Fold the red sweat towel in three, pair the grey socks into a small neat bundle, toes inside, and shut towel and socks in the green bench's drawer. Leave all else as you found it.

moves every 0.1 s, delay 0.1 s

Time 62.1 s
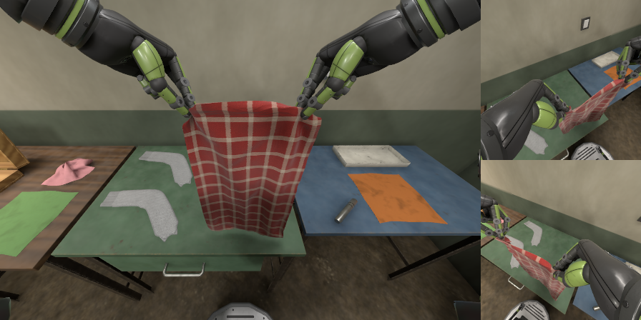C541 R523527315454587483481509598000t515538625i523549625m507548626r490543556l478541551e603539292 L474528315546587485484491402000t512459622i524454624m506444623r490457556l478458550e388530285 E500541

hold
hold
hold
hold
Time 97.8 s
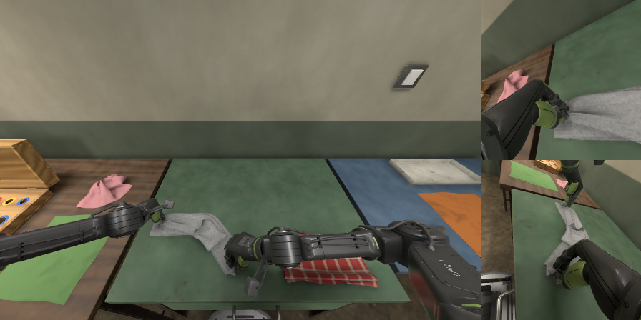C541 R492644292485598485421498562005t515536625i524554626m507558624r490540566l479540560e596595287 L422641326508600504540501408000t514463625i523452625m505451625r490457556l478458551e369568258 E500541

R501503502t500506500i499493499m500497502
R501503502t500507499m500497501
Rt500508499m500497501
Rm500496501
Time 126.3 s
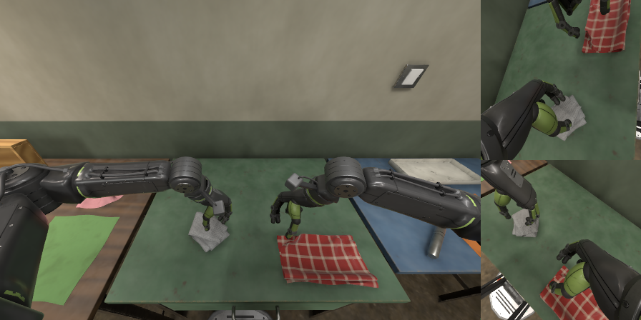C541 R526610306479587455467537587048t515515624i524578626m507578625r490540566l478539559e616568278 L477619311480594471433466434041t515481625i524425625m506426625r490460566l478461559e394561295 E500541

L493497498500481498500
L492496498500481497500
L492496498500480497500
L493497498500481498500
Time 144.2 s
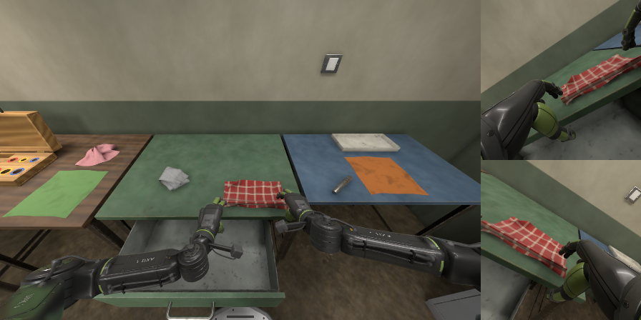C541 R536635336482592535499464593080t515499624i524594625m507594625r490540566l478539559e616584270 L481639330515587548501548412080t514501625i523406626m507406626r490459566l479461559e396608268 E500541

R502505505509500500500 L512498520499501499500
R501501502505500500500 L505499508
L501499502
hold
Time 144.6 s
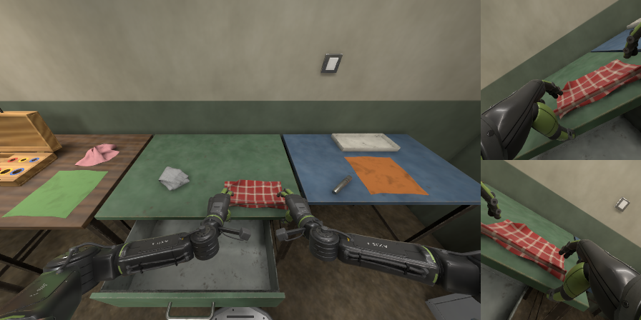C541 R537637338482587546499453589080t515499624i524594625m507594625r490540566l478539559e615588267 L486638338517587546500547412080t514501625i523406626m507406626r490459566l479461559e402608275 E500541

R499499499
hold
hold
L498499498
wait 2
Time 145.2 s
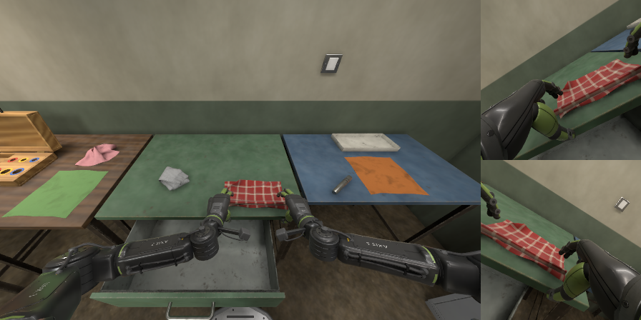C541 R537637338482587546499453588080t515499624i524594625m507594625r490540566l478539559e615588267 L485638338517587546500547412080t514501625i523406626m507406626r490459566l479461559e402608275 E500541

hold
R499502501 L500502501
R499506502 L500506503
R499512502 L500512505
R500516502 L500516505500499499500
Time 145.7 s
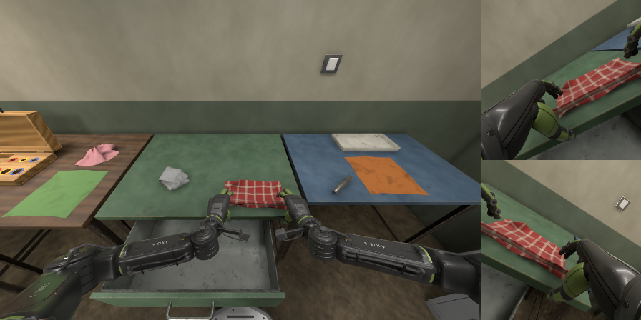C541 R537639339482587546499453588080t515499624i524594625m507594625r490540566l478539559e615589267 L485640339517587546500547412080t514501625i523406626m507406626r490459566l479461559e402609275 E500541

R500518501 L500518502
R499517500 L500517500
R499512499 L500513499
R500508499 L500507499
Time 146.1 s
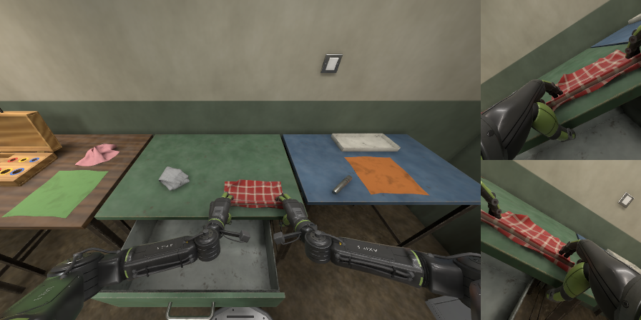C541 R537647340482587546499453589080t515499624i524594625m507594625r490540566l478539559e613592267 L486648340517587546502547412080t514501625i523406626m507406626r490459566l479461559e404611273 E500541

L499503499
R499500499
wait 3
R499500499 L500500500
L500501500
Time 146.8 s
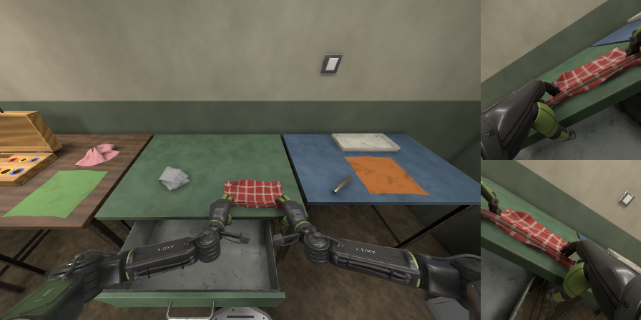C541 R537649340482587546499453588080t515499624i524594625m507594625r490540566l478539559e613594266 L486650340517587546501547412080t514501625i523406626m507405625r490459566l479461559e404612272 E500541

R500501499 L500501499
R500502500 L499501499
R500502500 L499501499m499501500
hold
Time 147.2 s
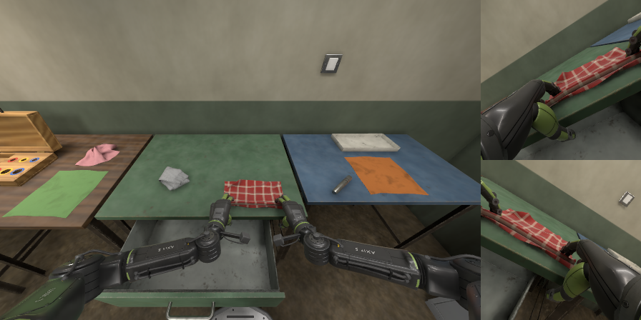C541 R537649340482587546499453588081t515499624i524594625m507595625r490540566l478539559e612594266 L486650340517587547501547412081t514501625i523406626m507405625r490459566l479461559e404612272 E500541

R500502499500501499500m499498500
Rm499498501 L500501500500500500500m499502500
hold
R500501499499500500500m499497501 L499501499m500503500
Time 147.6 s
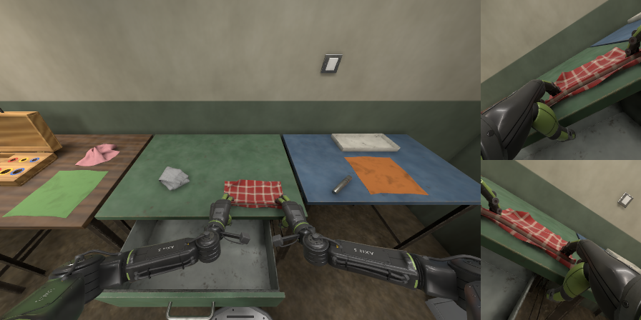C541 R537649340483587547499452588081t515499624i524594625m506596625r490540566l478539559e612595266 L486650340517587547501547412081t514501625i523406626m506405625r490459566l479461559e404612272 E500541

R500501498 L499501498
R500502492 L499501491
R500502484m500496500 L499501483
R500501479 L500502478
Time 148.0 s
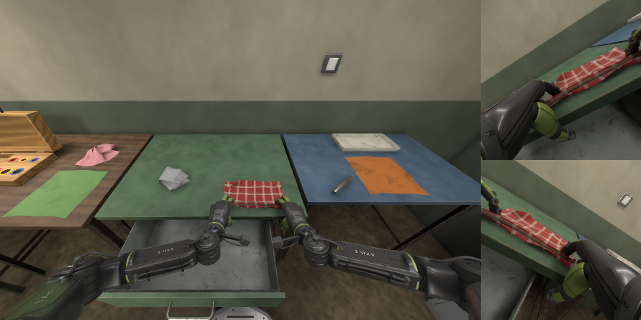C541 R537649338483587547499452588082t515499624i524594625m506598625r490540566l478539559e612595266 L486650338517587547501548412081t514501625i523406626m506404625r490459566l479461559e404612271 E500541

R500501478m500494500 L500502477m500504501
R500502479m500494500 L500501477
R500502479m500494500 L500502477m499506501
R500502479m500493501 L499502477
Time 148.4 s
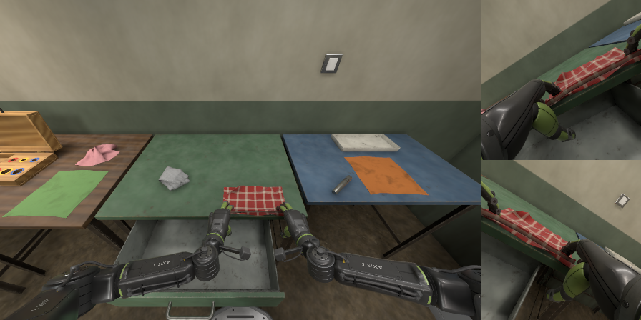C541 R537650330483587547499452588081t515499624i524594625m506596625r490540566l478539559e614595262 L486650329517586547501548412082t514501625i523406625m507403625r490459566l479461559e403614267 E500541

R500502480 L499502479m499507500
R500502487m499493501 L500502486
Rm499492500 L500502494m500508500
hold
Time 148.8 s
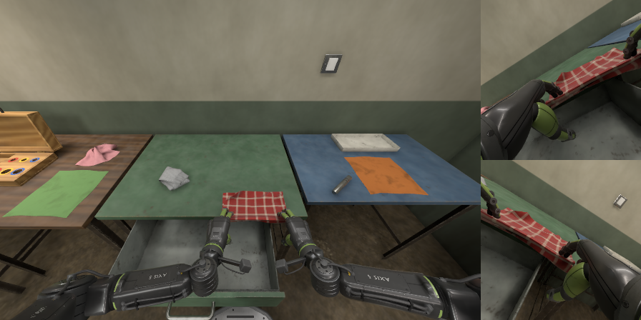C541 R537649324482586547499452588081t515499624i524594625m506596626r490540566l478539559e615595259 L486650323517586548502548412081t514501625i523406626m506404625r490459566l479461559e402616263 E500541

Rm499492500
Rm499492500
Rm500492500 Lm500508501
Rm500491500
R501502500501500500500 L500502500501501500500
R501501502505500500500 L500501503505501500500
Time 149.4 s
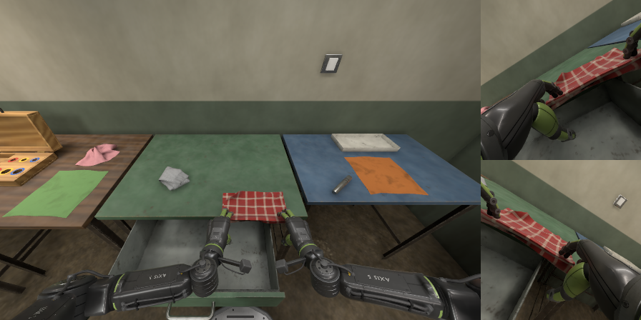C541 R537649324482586547499452588081t515499624i524594625m506595625r490540566l478539559e615595259 L486650323517586548502548412081t514501625i523406626m506405625r490459566l479461559e402616263 E500541

R501499506510500500500 L500500508510501500500
R501498511513500500500 L500499513513501500500e503501501
R501498519512500501500m499498500 L500499520512501500500m500501500e504500506
R500500526509500501500m500505500 L500500527509500500500m500499500e506499510
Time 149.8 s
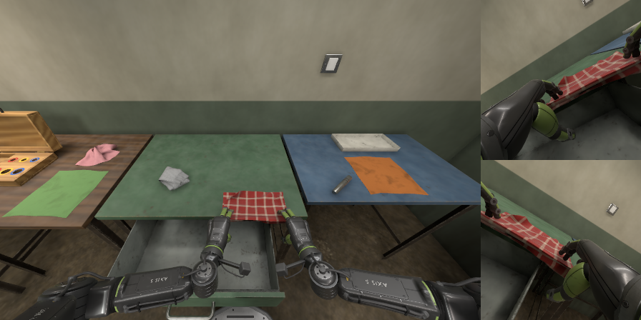C541 R537649327482579558499441580077t515499624i524594625m506587625r490540566l478539559e614598257 L486650327517579559500559420077t514501625i523406626m506412626r490459566l479461559e402617262 E500541

R499501526506500500500m500507500 L500501525505500500500m500495500
R499500520504500500500 L500500520503500500500m500494500
R500499511 L499500511502500500500
R500499503
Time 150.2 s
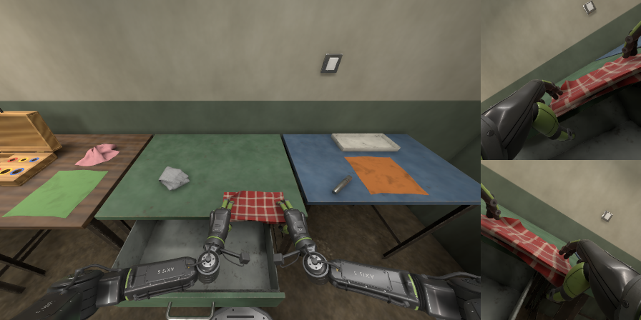C541 R537649337481573566499433574080t515499624i524594625m506593625r490540566l478539559e611600260 L486650337517574566500567425079t514501625i523406626m506408626r490459566l479461559e405616266 E500541

Rm500501500
hold
hold
R498497498501501499500t500504500i500496500m500498500 L499497499501499499500t501499500i500502500m500502500
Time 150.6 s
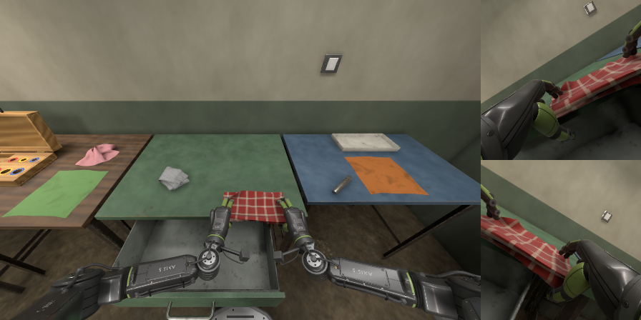C541 R537649339481573566499433574080t515499624i524594625m506594625r490540566l478539559e611600260 L486650338517573566500567426080t514501625i523406626m506406626r490459566l479461559e405616266 E500541

R498495498t500507500i500493500m500495500 L500495499t501496500i500504500m500504500
R499495497i500493500 L500495497i500504500m500504500
R500497497t500506500i500493500m500495500 Lt500496500i500504500m500504500
R499498497t500506500i500493500m500495500e501498502 L499498496t500496500i500504500m500505500
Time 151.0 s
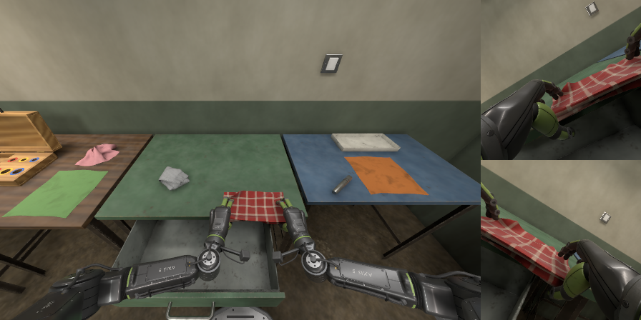C541 R537648338483572567500432573068t515505624i524587625m506590625r490540566l478539559e611600260 L486649338517572567501568427073t515497625i523410626m506410626r490459566l479461559e405616266 E500541

R499498497t500506500i500494500m500495500 L500498496t500496500i500504500m500505500
R500497497t500505500i500494500m500495500 L500497496t500496500i500504500m500505500
R500497496t500505500i500495500m500495500 Lt500496500i500504500m500505500
R499497496t499504500i500495500m500495500 L499498497t500496500i500504500m500505500
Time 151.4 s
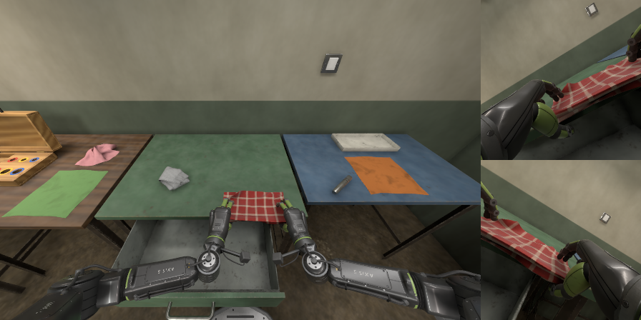C541 R537647337483572567499432573054t516512624i524579625m506583625r490540566l478539559e611600261 L486648336517572567501568427062t515493625i523415626m506416626r490459566l479461559e405616265 E500541

R499497497t499504500i500495500m500495500 L499498497t500496500i500505500m500505500
R500498497t500504500m500495500 L499498496t500496500i500505500m500506500
R500498497t500504500i500496500m500495500 L499498496t500496500i500505500m500506500
R499497497t500504500i500496500m500495500 L500497497t500496500i500505500m500506500
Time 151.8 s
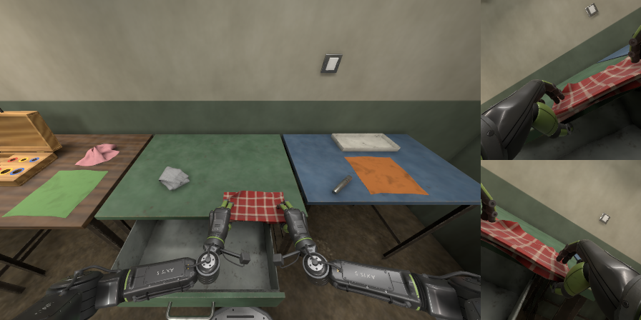C541 R537647336483572567500432573043t515517624i524574625m506577625r490540566l478539559e611600260 L486648335517572567501568427051t515488625i523421626m506423626r490459566l479461559e404616265 E500541

R499497497t500504500i500496500m500495500 L500497497t500496500i500505500m500506500
R500498497t500504500i500496500m500495500 L500498497t500496500i500505500m500506500
R500498496t500504500i500496500m500495500 L499498497t500496500i500505500m500506500
R500497496t500504500i500496500m500495500 L499498497t500495500i500505500m500506500
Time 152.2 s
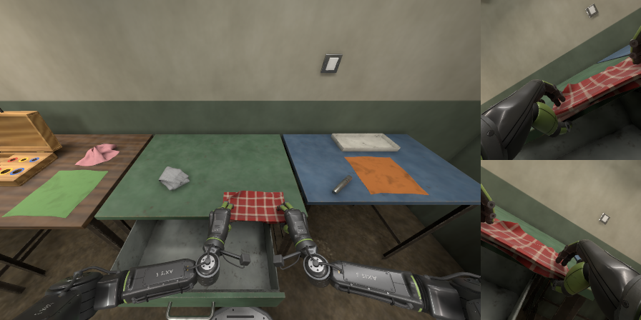C541 R537646335483572567500432573033t515522624i524568625m506571625r490540566l478539559e612599260 L486647335517572567501568427039t515483625i523427626m506431626r490459566l479461559e404617264 E500541

Rt500504500i500496500m500495500 L499498497t500495500i500505500m500506500
R499498497t500504500i500496500m500495500 L500497497t500495500i500506500m500506500
R499498497t500504500i500496500m500495500 L500497497t500495500i500506500m500506500
R499497497t500504500i500496500m500495500 L500498496t500495500i500506500m500506499
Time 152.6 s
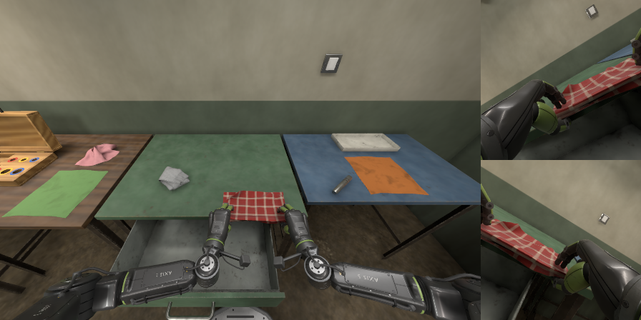C541 R537646334483572567499432573023t515526624i524563625m506564625r490540566l478539559e612599259 L486646334517572567501568427027t515477625i523434626m506438626r490459566l479461559e404617264 E500541

R500497497t500504500i500496500m500495500 L499498496t500494500i500506500m500507499
R500497497t500504500i500496500m500495500 L499498497t500494500i500506500m500506500
R499497497t500504500i500496500m500495500 L499498497t500494500i500506500m500506500
R499498497t500504500i500496500m500495500 L500498497t499494500i500506500m500507499
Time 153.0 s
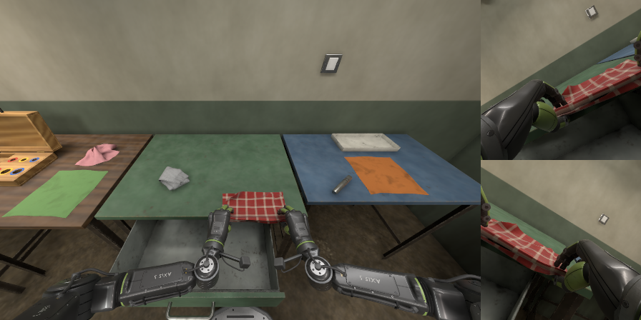C541 R537645333483572567499432573012t515531624i524558625m506558625r490540566l478539559e613599259 L486646333517572567501568427013t516470625i523441626m506444626r490459566l479461559e403617264 E500541

R499498497t500504500i500496500m500495500 L500499497t499494500i500506500m500508499
Rt500505500i500496500m500494499 L500499497t500494500i500506500m500508499
R500499498t500505500i500495500m500494499 Lt500498499i500507499m500503498
R500500498t500506500i499495500m500494499 L499501499500500500500t500494499i500504499m499507497
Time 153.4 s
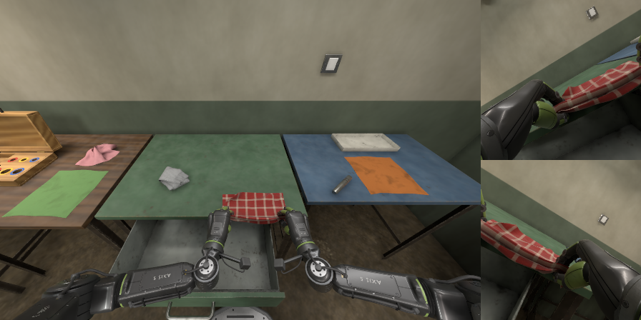C541 R537644332483572567499432573004t515535625i524554625m506554626r490540566l478539559e613599258 L486645332517572567501568427004t515466625i524448626m507447628r490459566l479461559e403617263 E500541

Rt500507499i499495499m500496499 L499502499t501487496i498506497m499510495r500500499l500500499
Rt500507499i499494498m500498498 Lt501485496i498505498r500500497l500500497
Rt500511497m500493497r500500499 Lt501487496
R499501500t501517494i498493497m499490495r500500497l501501498 Lt501489497m498508496r500500497
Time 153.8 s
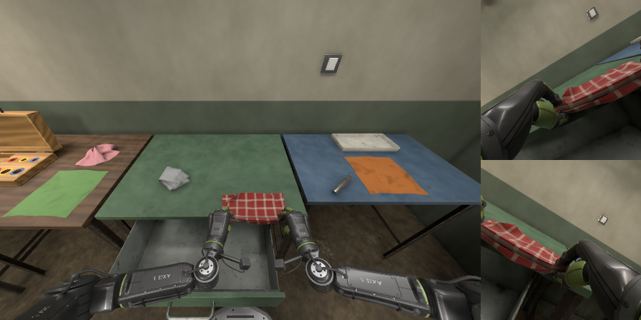C541 R537644332483572567499432573002t515535626i525551626m507554627r490540566l478539559e613599258 L486645332517572568501569427002t515465625i523450626m508448627r490459564l479461558e403617263 E500541

Rt502522492i496491497m499487494 Ll500499498
Rr500500497l501500497
Ri497490496r500500497l501500498
Rt502522492i498489496r500500497l500500498 Lt501487496m499509496r500499499
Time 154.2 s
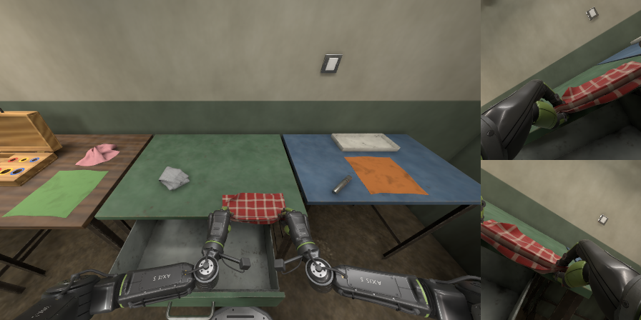C541 R537644332482572567500432573001t515536625i523551626m508552626r490540563l479539557e613599258 L486645332517572568501569427002t515466625i523450626m506448627r490459561l478460555e403617263 E500541

Rr500500497l500500498 Lt501486496i499506498r500499498l501500499
Rr500500497l500500498 Lt501485495m499510495
Rl500501498 Lt501484495i498507497r500499498l500500498
Rr500501497l500501498 Lt501483494m499511494
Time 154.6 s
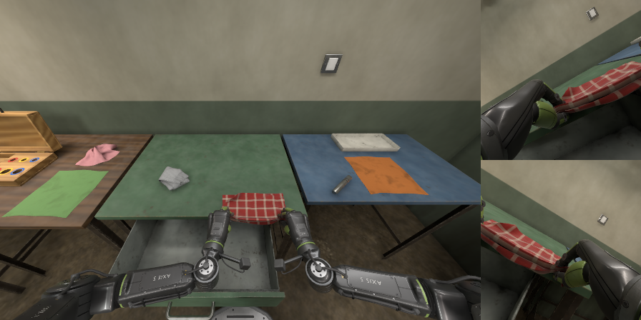C541 R537644332483572567500432573001t516536626i525550626m509553626r490540559l479540554e613599258 L486645332517572568501569427001t515465625i524450626m507448627r490459560l479460554e403617263 E500541

R499498499t501522492i497491496l500501498 L500500499498500500500t501486496i498506498m499510496r500499498l500499499e499497504
R499494499498499500500t501521493 L500496499496500500500t501489497i499504498m499508496r499500500
R499487498495499501500r500501499l500501499 L499488498493501500500r500501501l501500501
R500479498493499502500m497488495l500501499 L499479498489501499500t501486496i499505498m499508496
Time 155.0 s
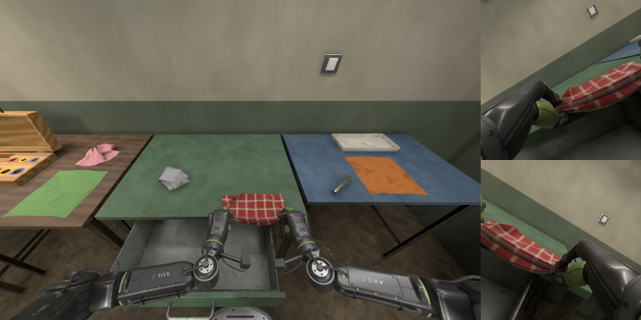C541 R537643332482573565499433575000t515535626i524549625m509552626r490541557l478541552e613598258 L486644331517574565501566425001t515466625i524450625m507449627r490458558l478459553e403616264 E500541

R500474497493499502500r500502499 L499474497487501499500t501485496i499505498
R500473496493498502500 L500474497487501499500t501484495i498506498m498509496r500499499l500500499
R499477497494498502500e508483504 L500479497489501499500t501482495i498506498m498510495
R499484497496499501500e505487505 L500485497493501499500t502481494i498507498r500499498l500499498
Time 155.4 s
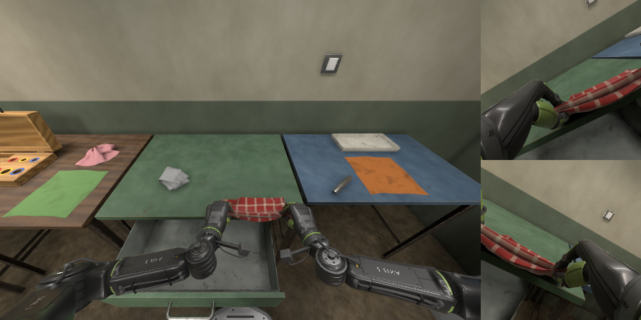C541 R537633330478579557500442581000t515535626i524548625m509551627r490543556l478542551e617591258 L486634330520584550501551414001t515466625i524451625m507450627r490458559l479459553e401612268 E500541

R499492498r499500500e502495502 L500492498t502480494i498508497m498511495r500499498
R499496499499500500500 L499496499499500500500m497510494
Lm498511494r499500499l500500499
hold
